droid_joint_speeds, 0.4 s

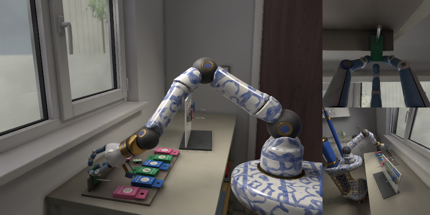R joints 2 51 38 100 46 -45 -114, 713 217 945, 87 4 -48, 20 88 43, 20, tips 0 -22 148, 18 12 148, -9 5 147. Torso joints 529. Base. Camera 174 983 1351, 32 -92 -21, -95 -33 -2

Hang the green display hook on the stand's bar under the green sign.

[0.00, -0.07, 0.00, 0.01, 0.07, 0.03, -0.04, 0.96, 0.000, 0.003, -0.004, 0.007, 0.002, 0.003, 0.000, 0.000, 0.000, 0.000, 0.000, 0.000, 0.000]
